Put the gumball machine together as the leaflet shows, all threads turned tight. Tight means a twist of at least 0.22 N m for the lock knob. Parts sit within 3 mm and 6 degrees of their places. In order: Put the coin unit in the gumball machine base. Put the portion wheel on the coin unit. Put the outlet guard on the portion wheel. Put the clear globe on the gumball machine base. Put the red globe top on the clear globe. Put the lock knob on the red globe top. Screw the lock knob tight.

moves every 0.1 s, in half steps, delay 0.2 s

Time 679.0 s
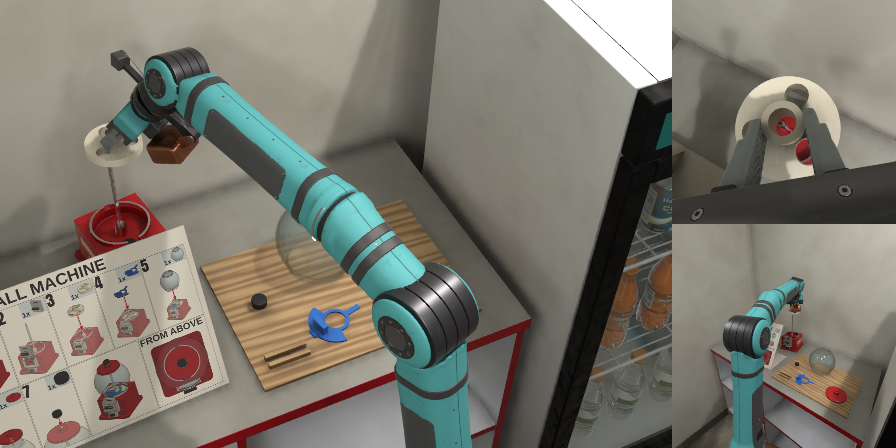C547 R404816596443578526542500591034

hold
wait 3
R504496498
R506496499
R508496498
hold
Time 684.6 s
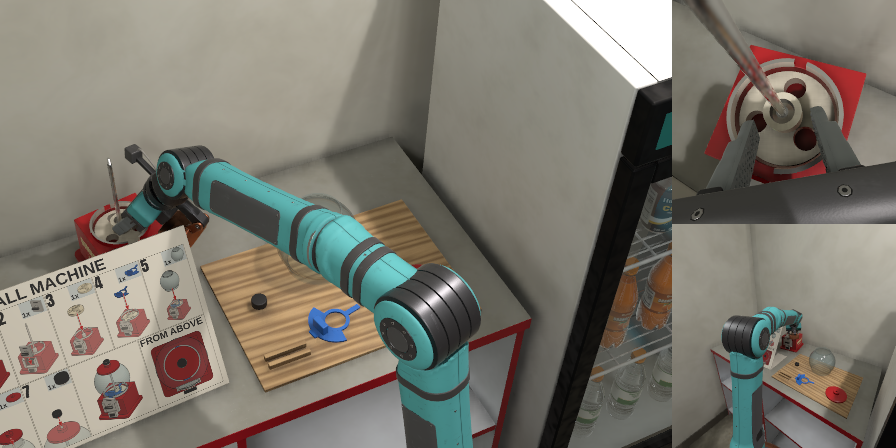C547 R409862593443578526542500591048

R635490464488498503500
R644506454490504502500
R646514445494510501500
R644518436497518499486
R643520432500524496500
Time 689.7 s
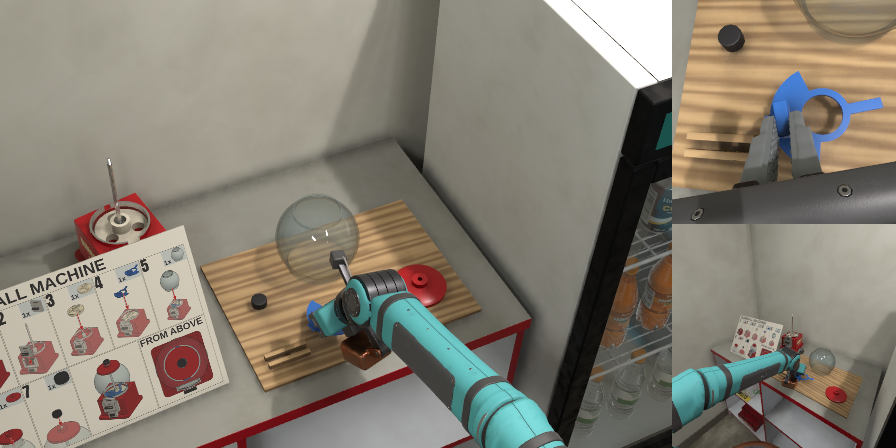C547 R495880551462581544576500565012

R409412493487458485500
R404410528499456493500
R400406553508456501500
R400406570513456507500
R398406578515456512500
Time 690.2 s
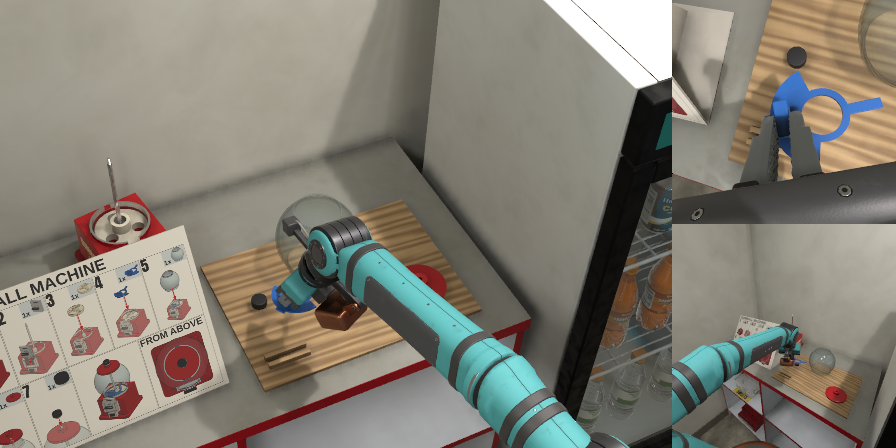C547 R478861551461588528556499583012

R397406578514454513500
R395406573513452512500
R393406565510450513500
R389406559506448513500
R386408555506446513500
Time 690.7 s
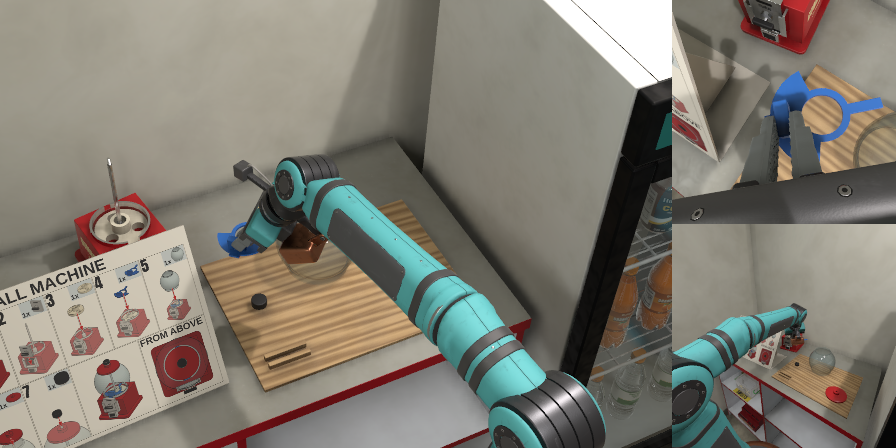C547 R457842567447582520526494596012

R384410553503444514500
R383414551500440516500
R382418550496438514500
R381430550494436508500
R382440550492436501500
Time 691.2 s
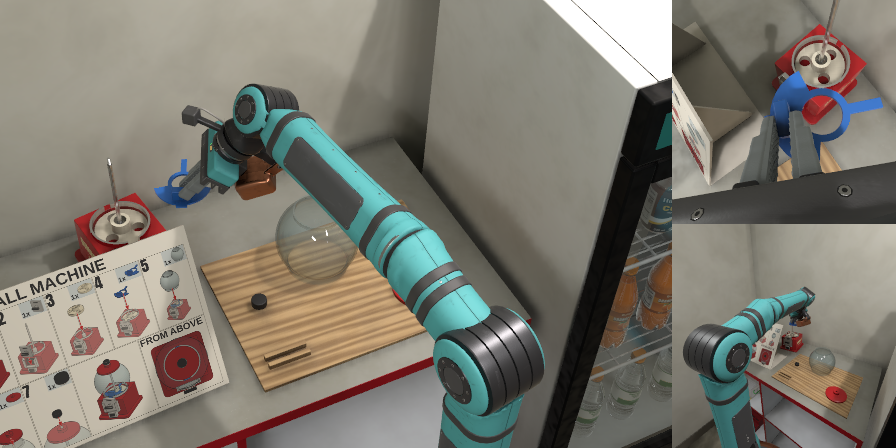C547 R433824578436577497486493599012

R393460547493438494500
R406478543492444491500
R433496530495458491500
R457508518497472494500
R481510507
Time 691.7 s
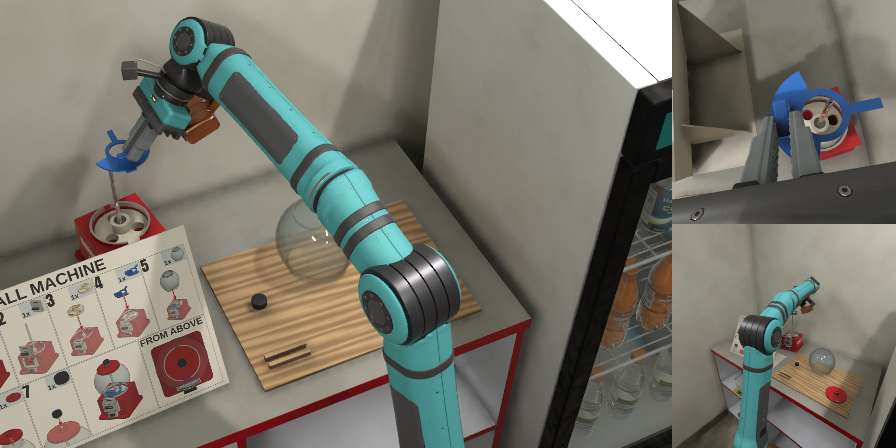C547 R411817588447579468447498585012

hold
hold
hold
hold
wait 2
R506496499
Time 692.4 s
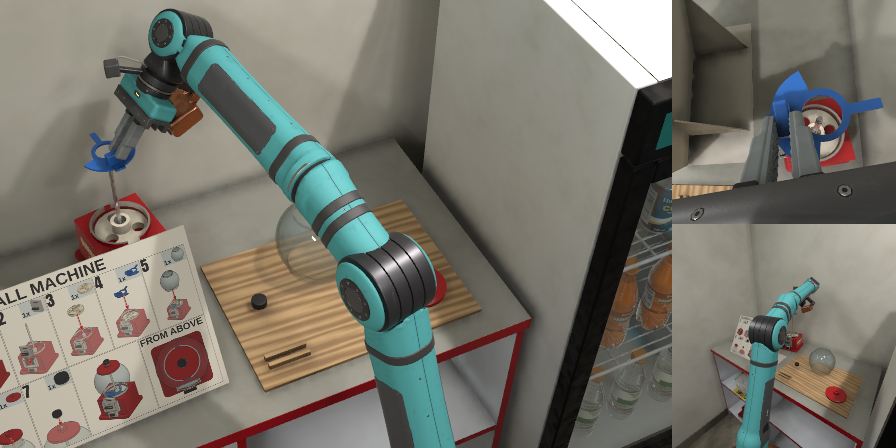C547 R409819589450579465443500582012

hold
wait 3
R503508500
R503522500500498500500
R503548500
R504572498
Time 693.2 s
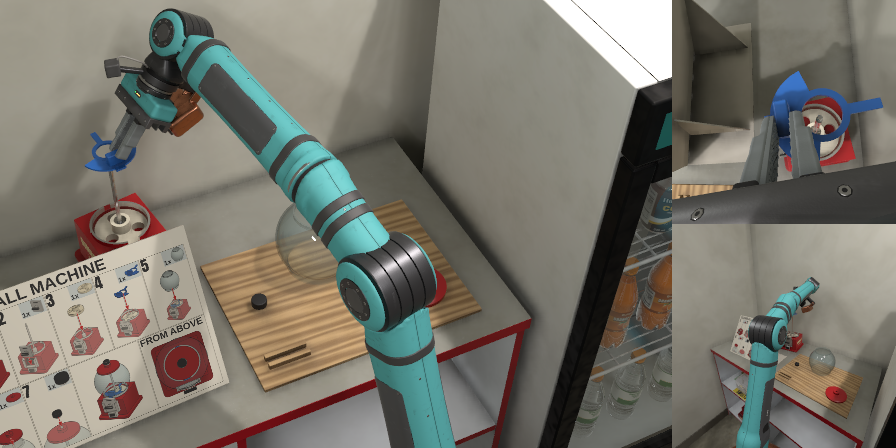C547 R409819589450579465443500582012

R504594498
R504606498
R504612498
R504612498
R504608498
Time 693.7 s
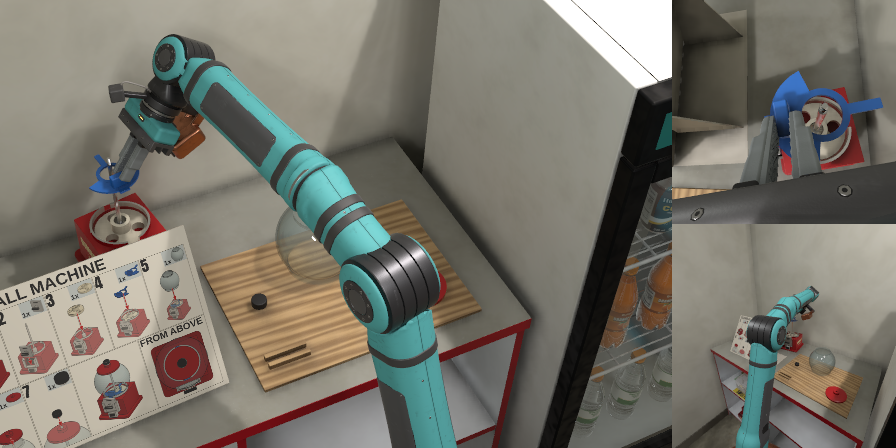C547 R409836589450579464442500581012

R503600500
R503578500
R503554500
R504526498
hold
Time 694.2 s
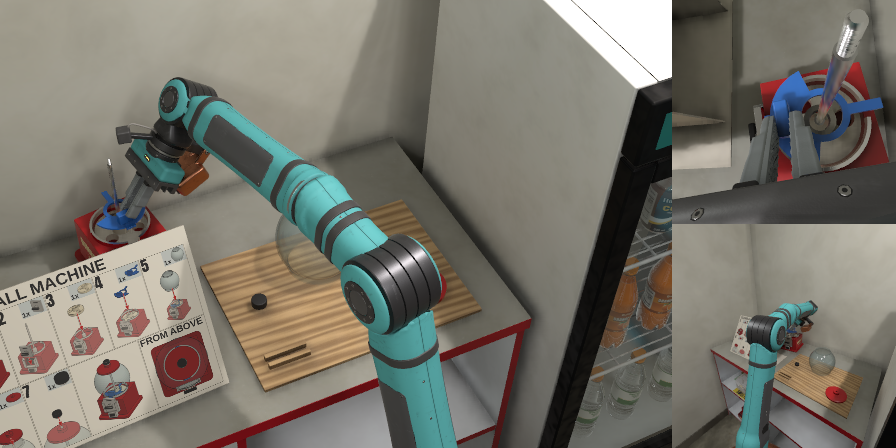C547 R409857589450579464442500581012

hold
hold
R503500500
R503502500
R503506500
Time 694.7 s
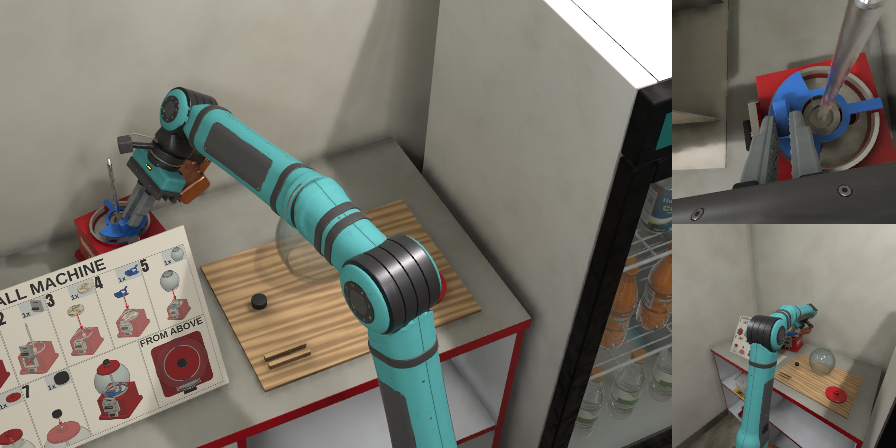C547 R409860589450579464442500581012

R503508500
R503514500
R503518500
R501518498
R501514498
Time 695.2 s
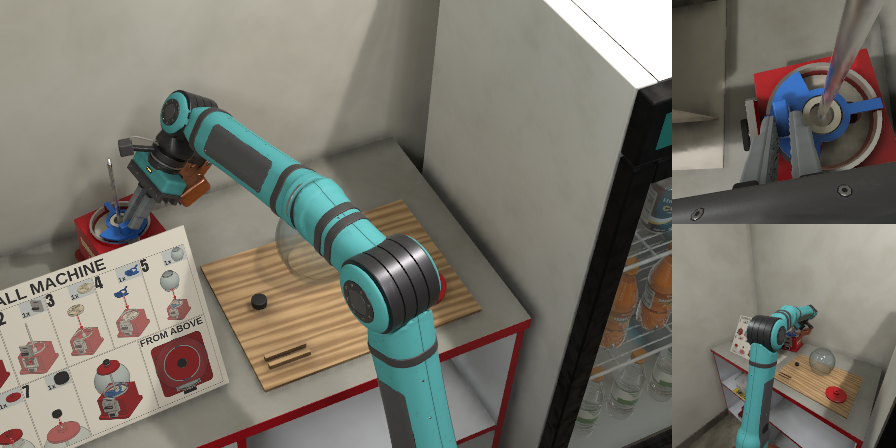C547 R409863589450579464442500581012

R501508498
hold
hold
R503500500500500500510
R503500500500500500506
hold
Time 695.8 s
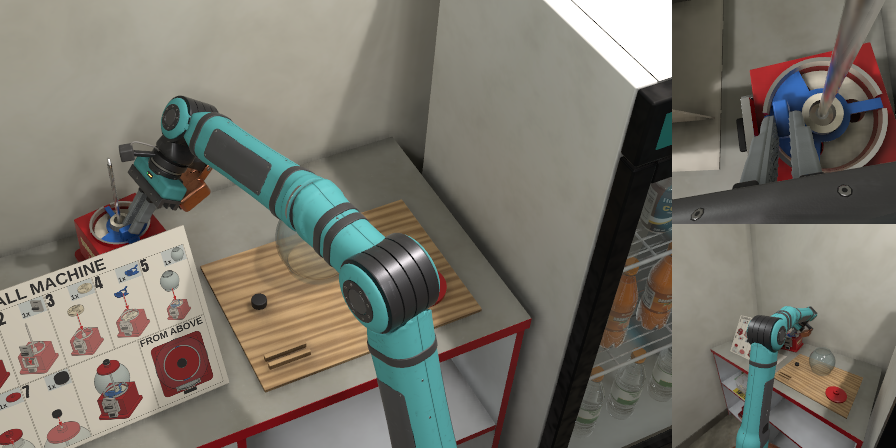C547 R409865589450579464442500581012

hold
R503494500
R510486503
R519474508
R536456516501498498500
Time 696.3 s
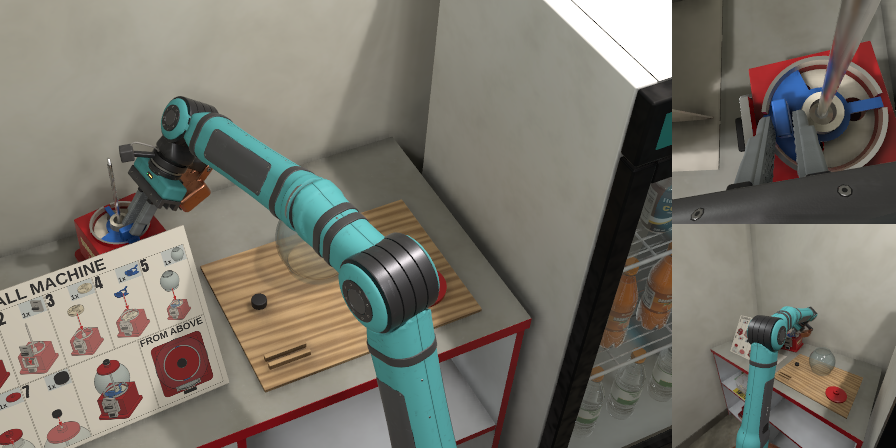C547 R409865589450579464442500581018

R555444522505492493500
R592444519514476483500
R624454514525460473500
R653462508534446466500
R670468507542438462540
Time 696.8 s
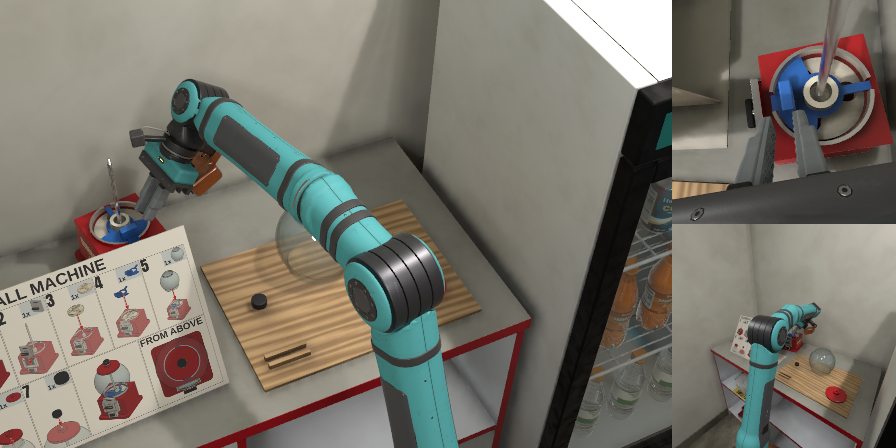C547 R420857593457583464436500577018

R675468506549434464540
R677470506553432467540
R676470509556432473540
R673472511559432478540
R669472511562432483521
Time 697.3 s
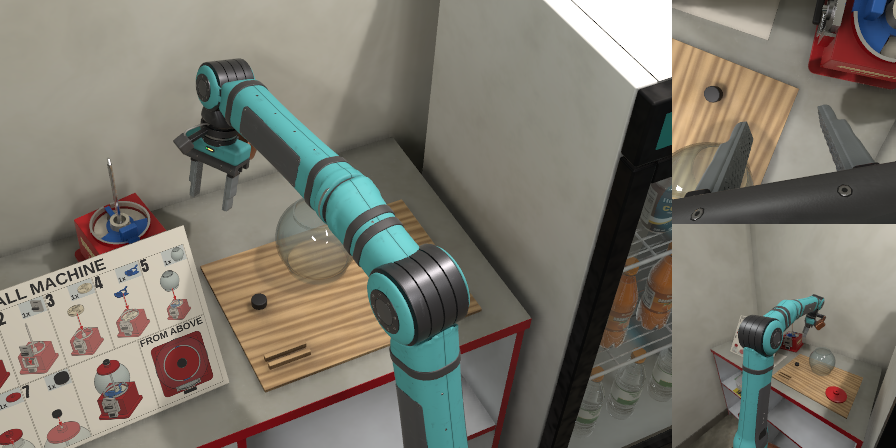C547 R453850594490598483409499542079

R662472512561434488500
R647478510558440493500
R623488508550448497500
R584504505536462500500
R550514503522476501500
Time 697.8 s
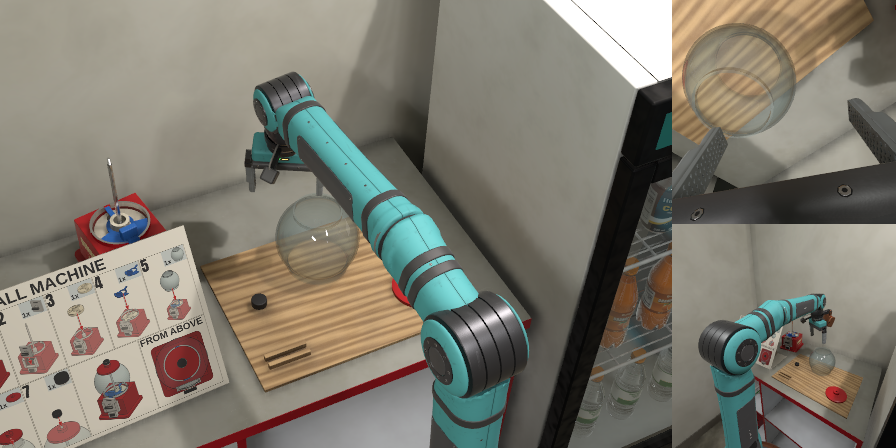C547 R486845597498598522400499497110

R524516501
hold
hold
hold
hold
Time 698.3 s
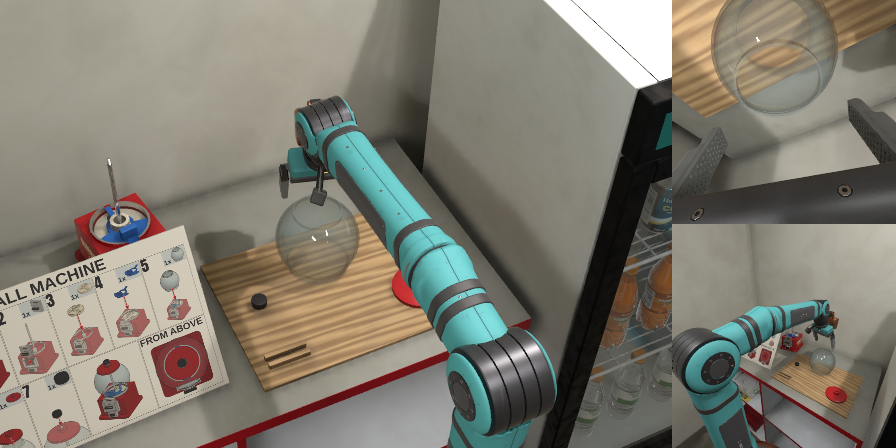C547 R495848598494594533401500483110

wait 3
R498496498
hold
hold
R500498498
hold
hold
R500510498
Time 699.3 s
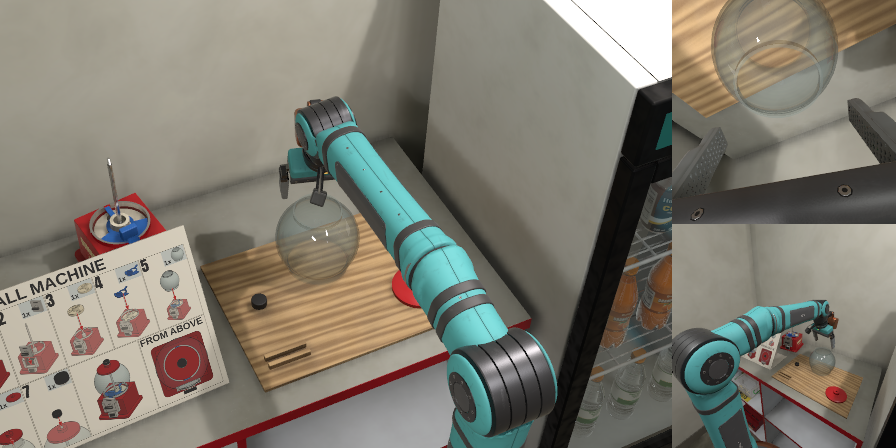C547 R495848598494594534401500483110

R500522498
R500542498
R500556500
R500556498
R500546498
R503526496
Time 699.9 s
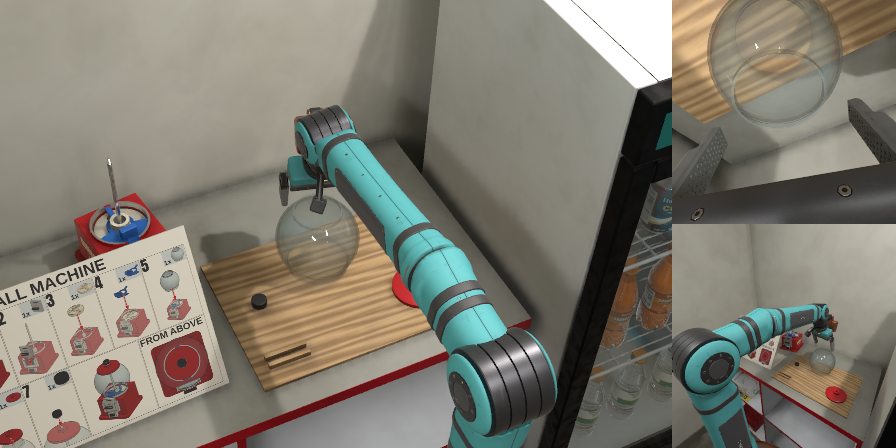C547 R495855598494594533401500483110

hold
R502502498
hold
hold
R500498498500500500494
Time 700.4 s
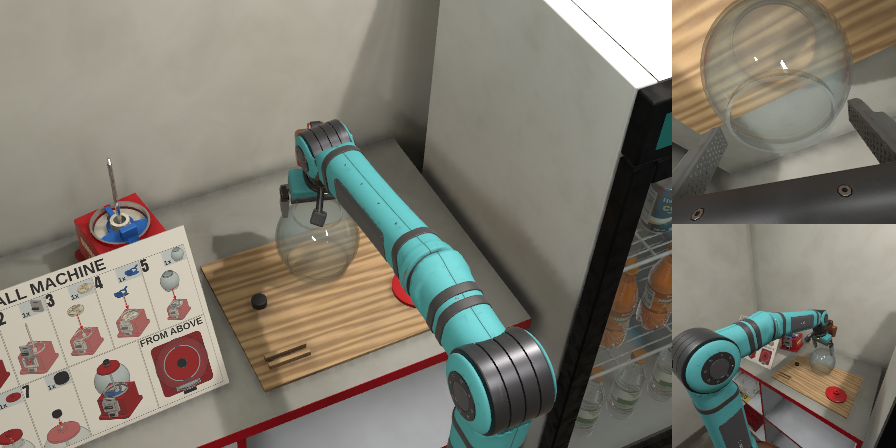C547 R495860598494594534401500483110

hold
hold
R500498498500500500494
hold
R500498498500500500494
hold
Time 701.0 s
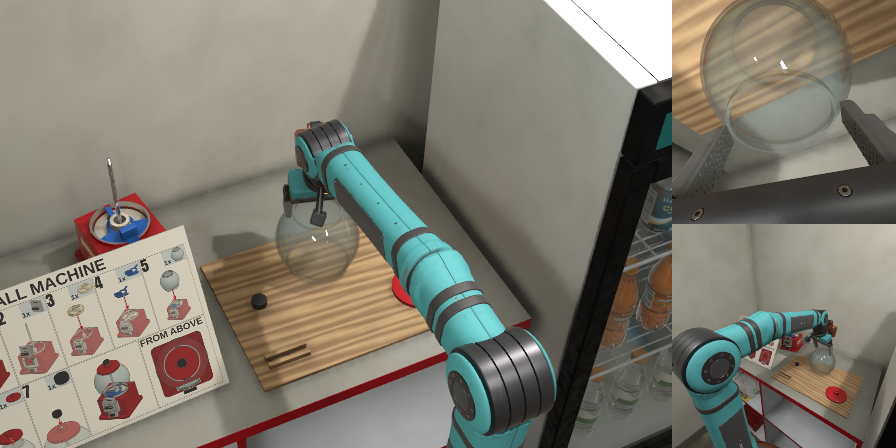C547 R495860598494594533401500483098

R500496498500500500494
hold
hold
R502490498
R502480498502500500494
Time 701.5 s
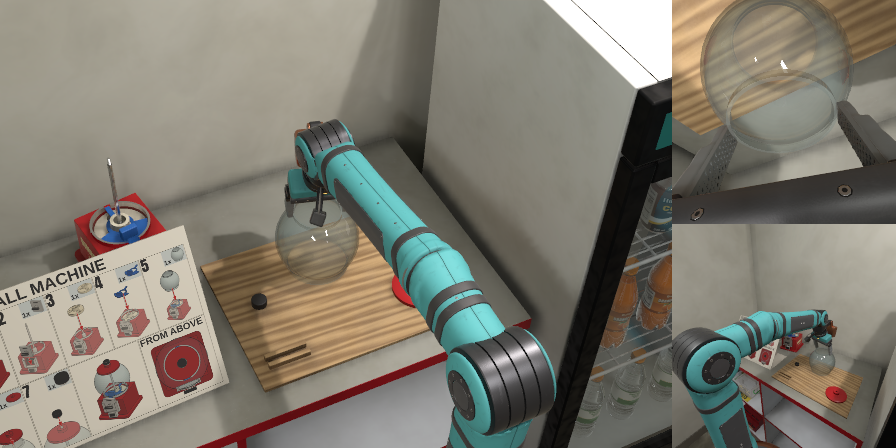C547 R495860598494594533401500483091

R498458500
R490434498500496500500
R468410499500488500500
R438396497500476500500
R409390497500468500500
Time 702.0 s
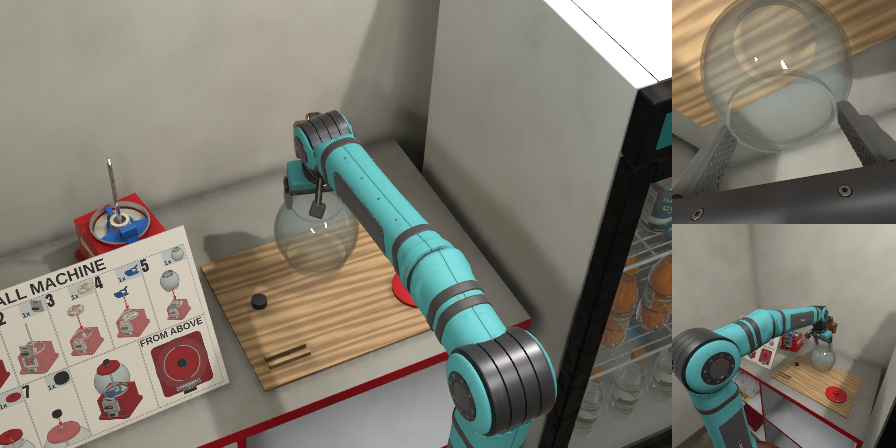C547 R492849598493594533402500480091

R392392496500460502500
R385394497499458502500
R381394495501456504500
R381394494501456503500
R381392493500454504500
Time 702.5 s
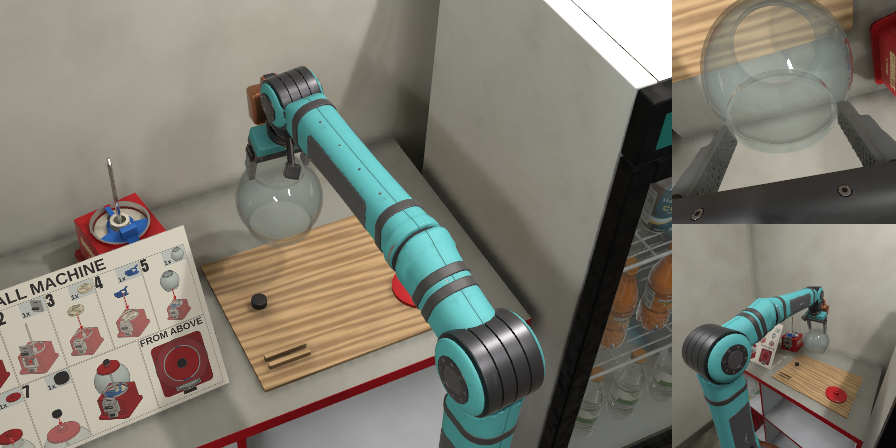C547 R472829597485594530410500456091

R383394495500454504500
R381394496501454506500
R381396495501454506500
R381396494502454504500
R377398493500454506500
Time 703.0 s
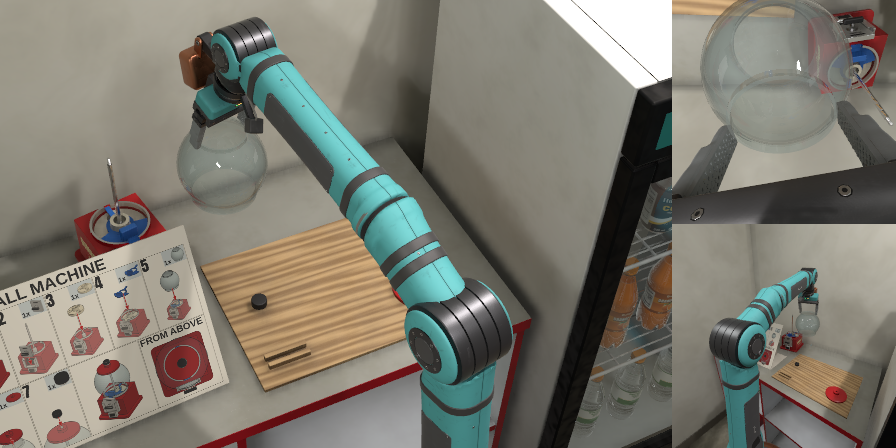C547 R447808597474594523429498430091

R376402495502454506500
R371414496501454504500
R365428497501454502500
R367450498502456496500
R377476499502462495500
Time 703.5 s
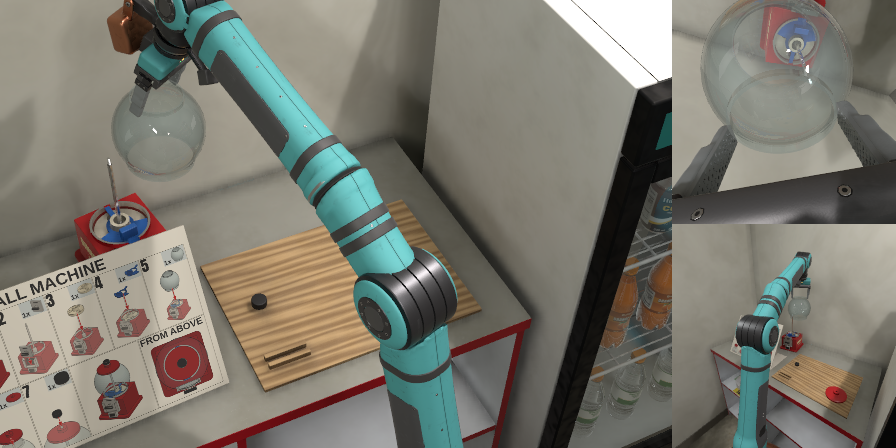C547 R421789596466593514456497410091

R404496499502472495500
R438512499503482497500
R470514499
hold
hold
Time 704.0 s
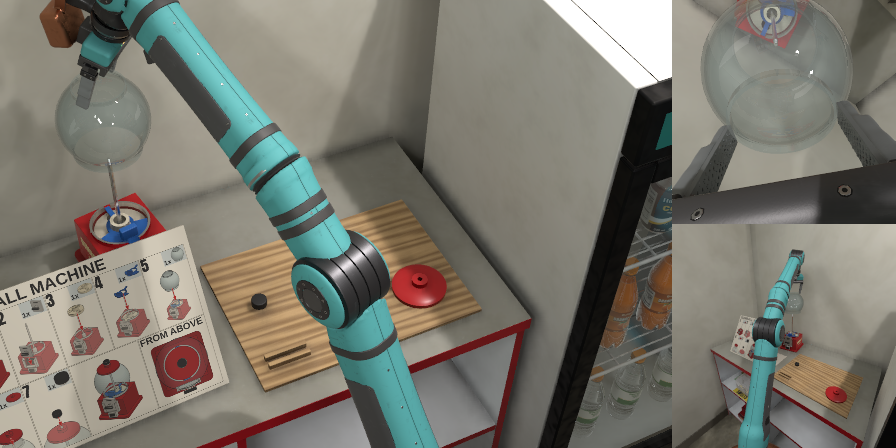C547 R402788596467594509474500403091

hold
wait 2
R504496499
R506496498
hold
hold
